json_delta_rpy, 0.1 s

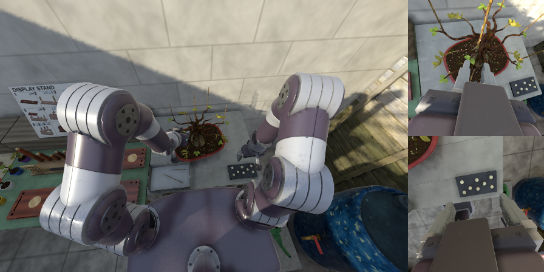R 302 -283 209, 13 -5 -99, -1 -100 5, 94. L 431 23 299, 66 -29 -69, -40 -92 1, 26. Base. Camera 11 -11 893, 55 -8 -83, -15 -99 0

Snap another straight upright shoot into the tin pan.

{"right": {"position": {"x": 0.3, "y": -0.1, "z": -0.1}}, "left": {"position": {"x": 1.9, "y": -1.0, "z": 0.1}}}
